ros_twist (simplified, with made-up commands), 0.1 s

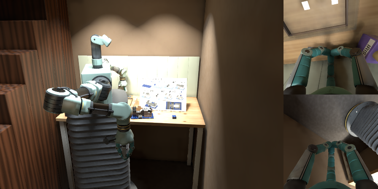R 149 -517 170, 1 -1 -100, 14 99 -1, 0, tips 0 -6 146, 7 6 146, -6 6 147. L 216 751 34, 0 0 -100, -99 -11 0, 0, tips 0 8 133, 7 -4 134, -6 -3 134. Base. Camera 107 -1402 810, 13 93 -34, 99 -14 -1

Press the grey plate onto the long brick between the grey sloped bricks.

right_twist: {linear: {x: 0.000, y: 0.000, z: 0.000}, angular: {x: 0.00, y: 0.00, z: 0.00}}
right_gripper: {position: 0.000}
right_thumb: {thumb_x: 0.000, thumb_y: 0.000, thumb_z: 0.000}
right_index: {index_x: 0.000, index_y: 0.000, index_z: 0.000}
right_middle: {middle_x: 0.000, middle_y: 0.000, middle_z: 0.000}
left_twist: {linear: {x: -0.005, y: 0.002, z: -0.071}, angular: {x: 0.00, y: 0.00, z: 0.00}}
left_gripper: {position: 0.000}
left_thumb: {thumb_x: 0.000, thumb_y: 0.000, thumb_z: 0.000}
left_index: {index_x: 0.000, index_y: 0.000, index_z: 0.000}
left_middle: {middle_x: 0.000, middle_y: 0.000, middle_z: 0.000}
cmd_vel: {linear: {x: 0.000, y: 0.000}, angular: {z: 0.00}}
